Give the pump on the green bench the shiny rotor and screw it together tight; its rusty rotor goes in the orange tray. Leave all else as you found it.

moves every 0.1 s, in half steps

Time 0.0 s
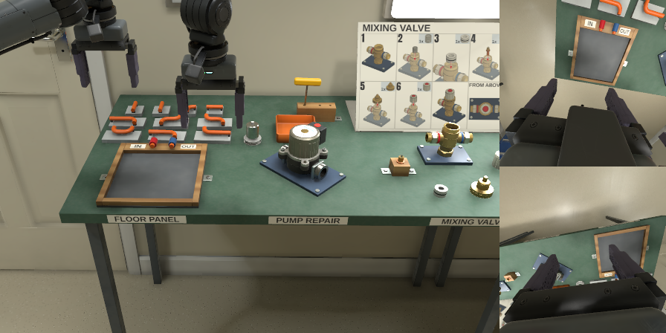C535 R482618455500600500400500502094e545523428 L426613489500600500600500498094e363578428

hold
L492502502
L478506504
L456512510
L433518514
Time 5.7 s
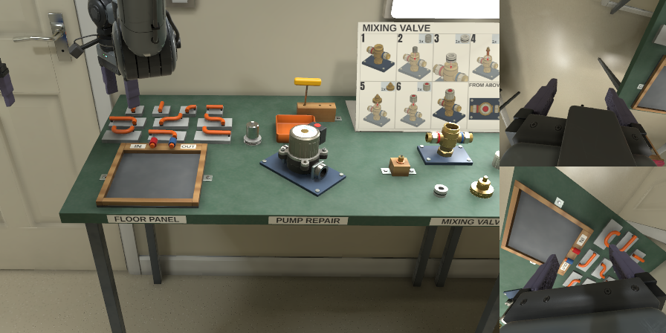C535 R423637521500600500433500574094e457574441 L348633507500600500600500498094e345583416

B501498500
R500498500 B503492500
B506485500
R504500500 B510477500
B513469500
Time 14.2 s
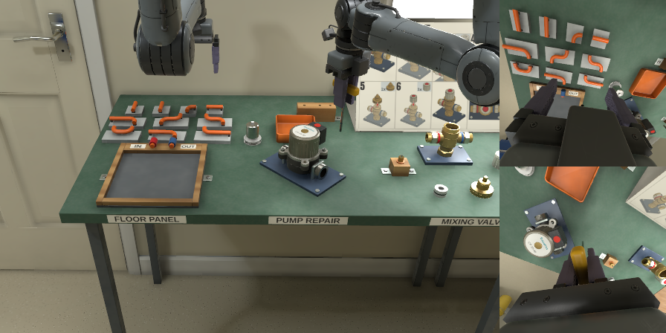C535 R556636511500600500580500560021e599581432 L465633554500600500600500498094e462583463

R491500488500498500500
R481500476500494500500e518496501
R472502464500490500500e524496502
R467502459499490502500e524496502
R466508461499490502500e519496506
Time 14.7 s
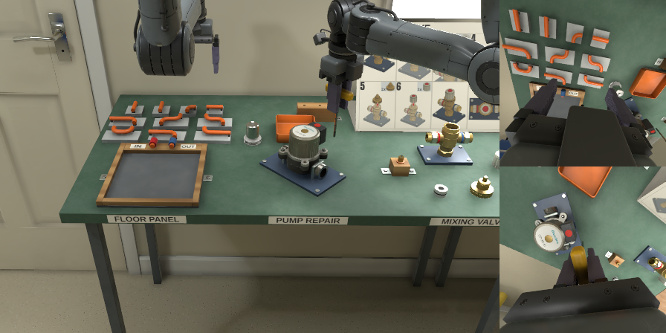C535 R551636504500600500576500565021e604580432 L465633554500600500600500498094e462583463

R471514470500490500500
R477518483500492500500
R486518492499494502500
R493512496
hold
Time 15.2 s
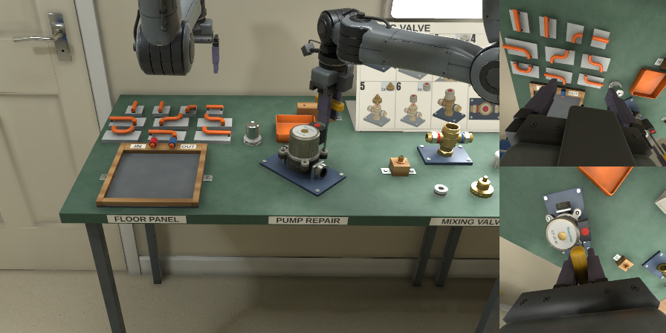C535 R545640500499600500572501570021e604580432 L465633554500600500600500498094e462583463

hold
hold
R498502499
R497504501
R499508502
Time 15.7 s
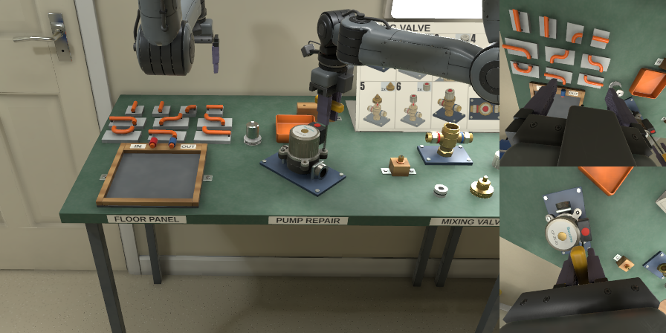C535 R545641500499600500572501570021e603580432 L465633554500600500600500498094e462583463

R502508501
R501506498
hold
R500502500501500498500
hold
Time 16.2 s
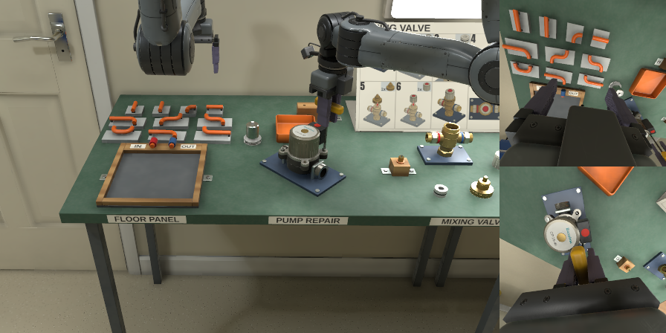C535 R545642500499600500572500569021e603580432 L465633554500600500600500498094e462583463

hold
R500500500500470500500
R500500500500436500500
R500500500500410500500
R500500500500394500500
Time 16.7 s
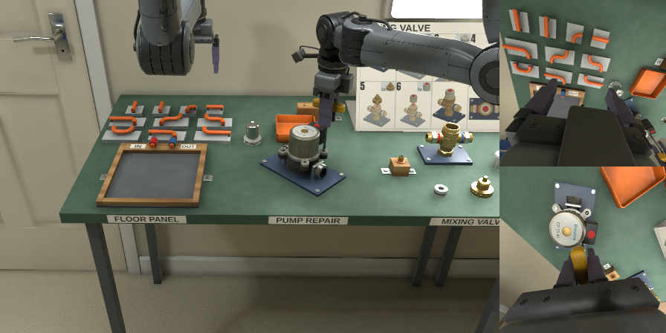C535 R545642500499600500537500593021e603579431 L465633554500600500600500498094e462583463

R500500500500390500500
R502500501499388502500
R500500500500388500500
R500500500500388500500
R502500501500388500500
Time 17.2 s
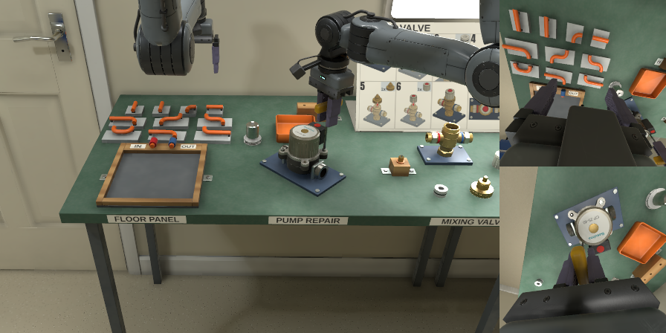C535 R545642500499600499436500577021e600579428 L465633554500600500600500498094e462583463

R500500500500390500500
R500500500500388500500
R500500500500388500500
R502500501500388500500e477506504
R500500500500388500500
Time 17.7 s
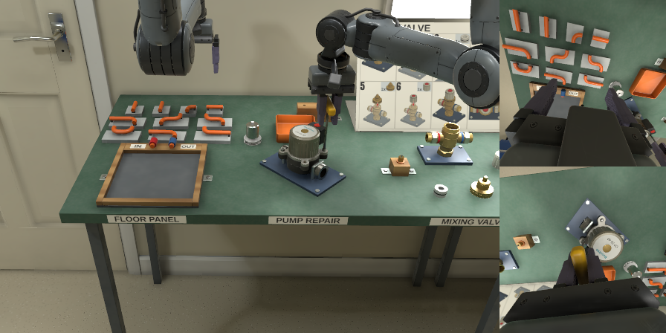C535 R545642500500600499402500481021e595580428 L465633554500600500600500498094e462583463

R500500500500388500500
R500500500502388501500
R502500501500388500500
R499500502500388500500e473504517
R499500502500388500500
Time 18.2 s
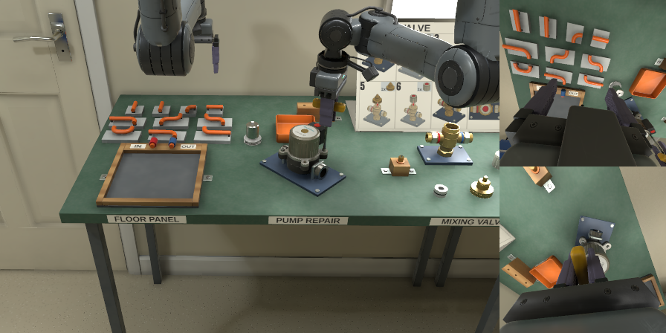C535 R545642500500600499470499405021e588581430 L465633554500600500600500498094e462583463

R500500500502388501500e497502510
R500500500502388501500e511502501
R500500500500388500500e512504500
R499500502500388500500e504502500
R500500500500386500500e505502503
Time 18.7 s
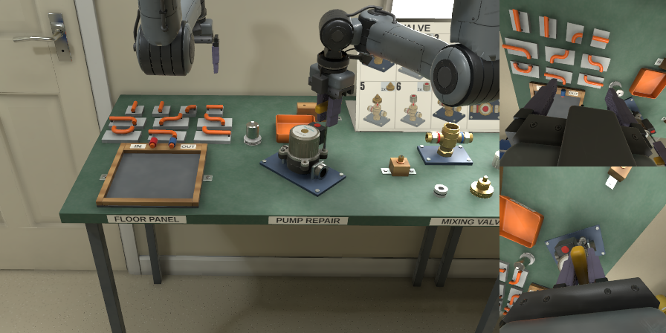C535 R545642500500600500569500428021e588581431 L465633554500600500600500498094e462583463

R500500500500388500500e504500502
R500500500502386501500e505502503
R500500500500386500500e500502500
R500500500500388500500e500502500
R500500500500388500500e500500500
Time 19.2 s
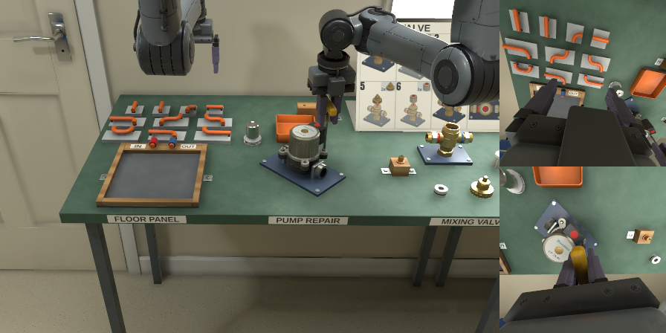C535 R545642500500600500596500527021e588581431 L465633554500600500600500498094e462583463

R500500500500390500500e498500499
R500500500500406500500
R500500500500430500500e493502501
R500494500
R500490500500504500500
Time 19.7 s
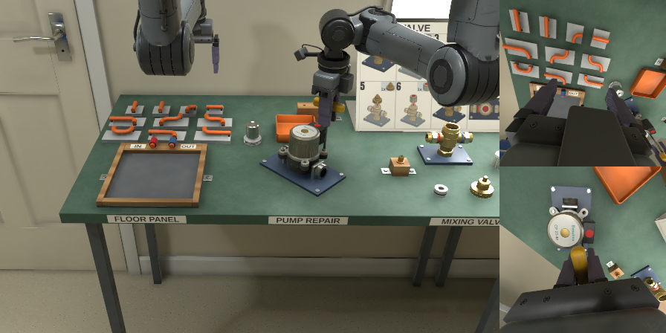C535 R545641500499600500554500584021e586581431 L465633554500600500600500498094e462583463

R500492500500540500500
R500496500500566500500
R502498501500590500500e537496491
R500500500500608500500
R501500498502614501500
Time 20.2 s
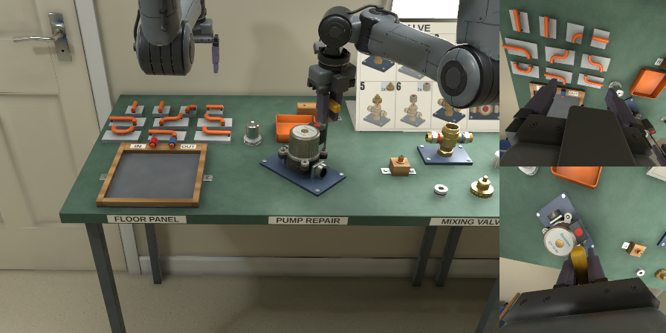C535 R545640500500600500595500531021e591580428 L465633554500600500600500498094e462583463

R500500500502614501500
R500500500500614500500
R500500500500614500500
R500500500500616500500
R502500501500616500500
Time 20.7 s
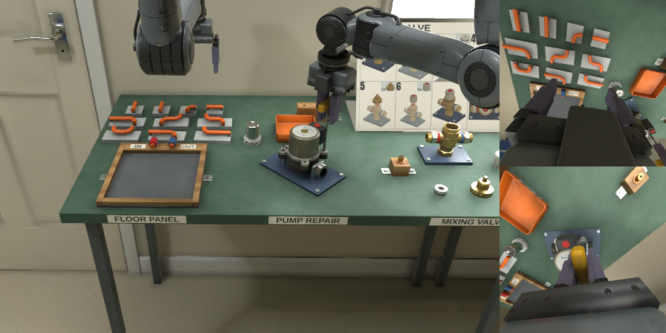C535 R545640500500600501571501429021e598580428 L465633554500600500600500498094e462583463

R500498500500614500500
R500498500500614500500
R500500500500616500500
R500500500500616500500
R500500500500616500500
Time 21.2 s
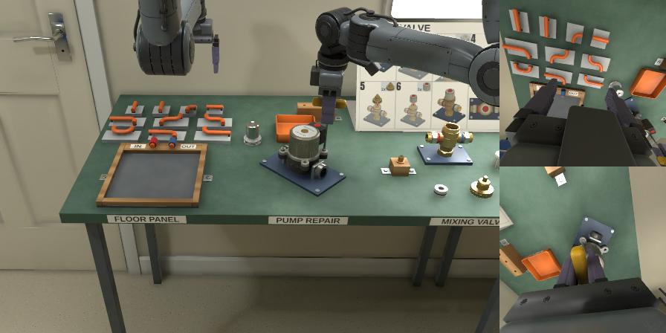C535 R545640500500600500469500405021e603579429 L465633554500600500600500498094e462583463

R500500500498614499500
R500500500498614499500
R499500502500616500500
R500500500500616500500
R500500500500614500500
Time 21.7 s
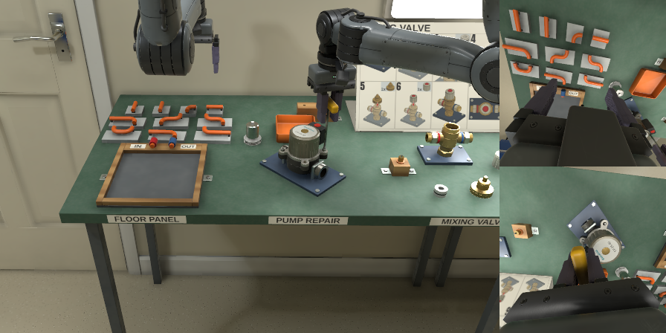C535 R545640499500600499401500485021e604580433 L465633554500600500600500498094e462583463

R500500500500614500500
R500500500500616500500
R500500500500616500500
R500500500500616500500
R500500500500616500500
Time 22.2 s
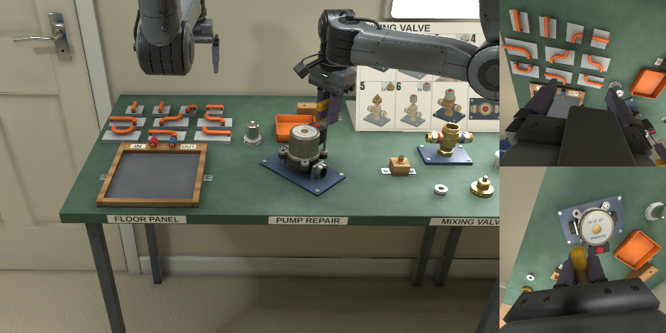C535 R545640500499600500442500581021e604581439 L465633554500600500600500498094e462583463

R500500500500616500500
R500500500498614499500
R500500500498612499500e504502523
R499498502500596500500e505500507
R500498500500574500500e503500499
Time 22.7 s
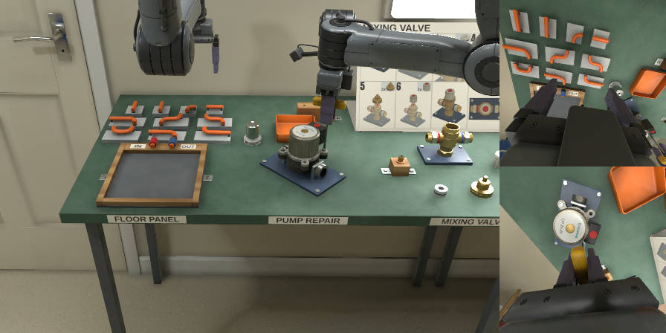C535 R545640500499600500541500591021e605581444 L465633554500600500600500498094e462583463

R500500500500542500500
hold
hold
hold
R500500500500500500500
R500504500
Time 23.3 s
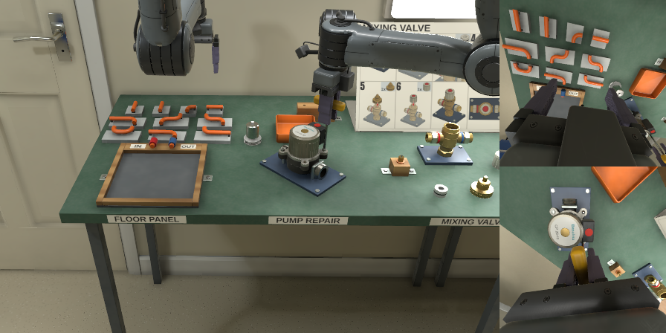C535 R545640500499600500557500582021e605581444 L465633554500600500600500498094e462583463

R500508500
R500508500
hold
R500502500
hold
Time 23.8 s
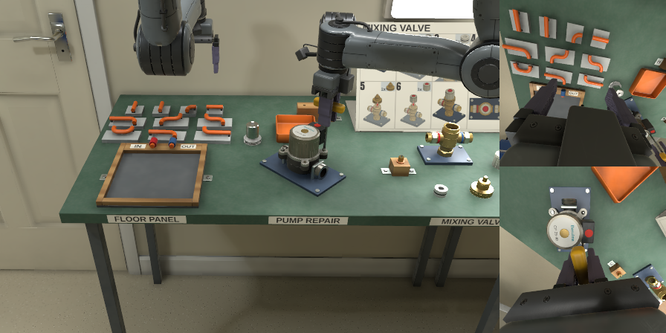C535 R545642500499600500557500582021e603581442 L465633554500600500600500498094e462583463

hold
R500500500500470500500
R500500500500438500500
R500500500500414500500
R500500500500400500500
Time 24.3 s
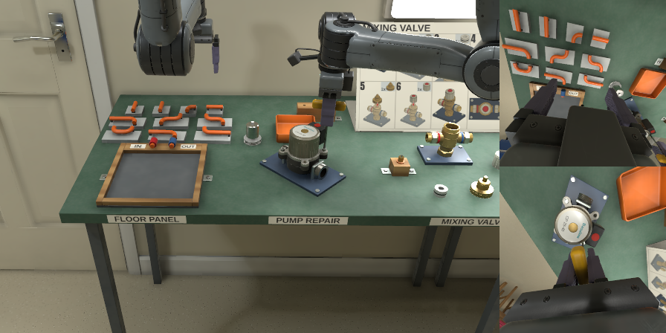C535 R545642500499600500509500600021e603581439 L465633554500600500600500498094e462583463

R500500500500394500500
R500500500500390500500
R500500500500390500500
R500500500502392501500
R502500501500392500500
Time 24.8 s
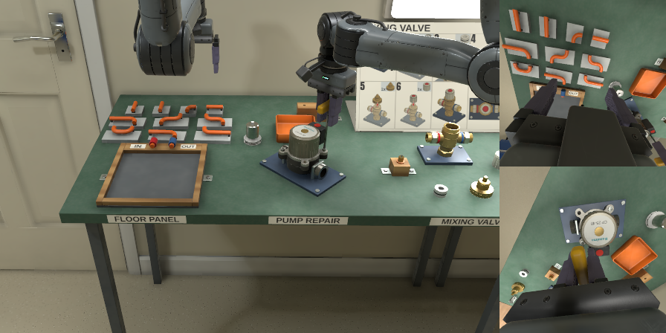C535 R545642500499600499419500559021e603580433 L465633553500600500600500498094e462583463

R500500500501392498500
R502500501500392500500
R502500501500390500500
R500500500500390500500
R500500500500392500500
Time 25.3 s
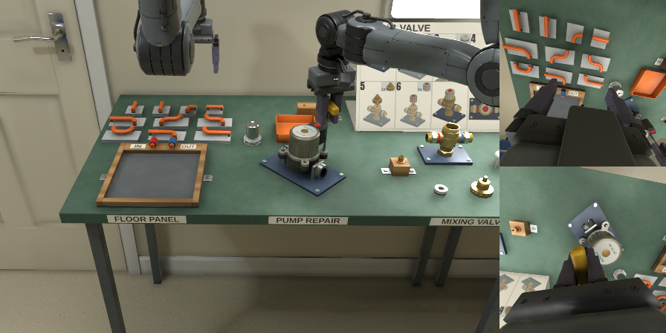C535 R545642500500600499409500460021e602580430 L465633554500600500600500498094e462583463

R500500500500392500500
R500500500500390500500
R500500500500392500500
R500500500502392501500
R500500500502392501500
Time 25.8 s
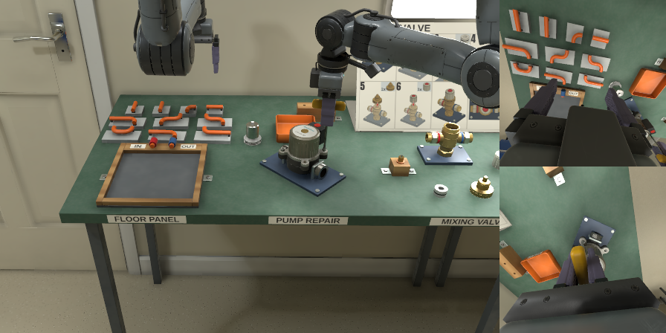C535 R545642500500600500489500401021e599580428 L465633554500600500600500498094e462583463

R499500502500392500500
R499500502501390498500
R500500500501390498500
R500500500500390500500
R500500500500392500500
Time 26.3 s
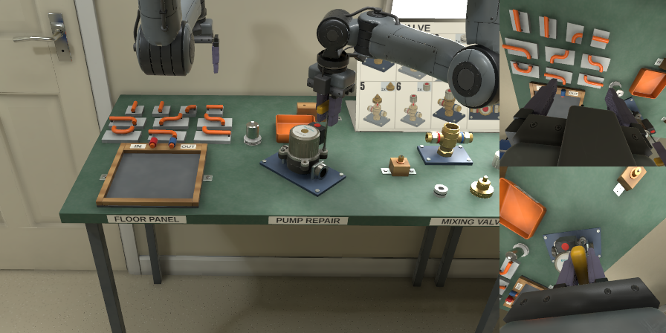C535 R545642500501600500580500440021e594581429 L465633554500600500600500498094e462583463

R500500500500392500500
R500500500500390500500
R500500500500392500500
R500500500500392500500e483502507
R500500500500390500500e496500503
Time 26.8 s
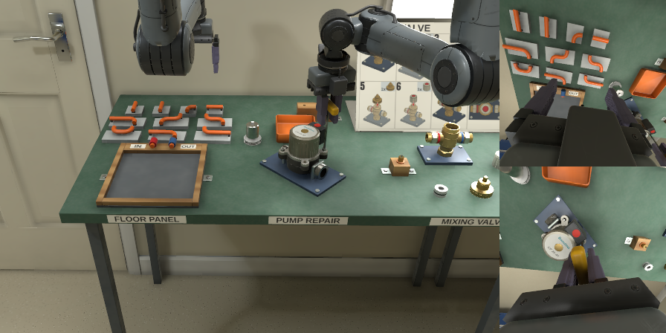C535 R545642500500600501592500539021e588581431 L465633554500600500600500498094e462583463

R500500500500394500500e498500499
R500500500500410500500
R500500500500432500500e492500498
R500494500
R500490500500504500500
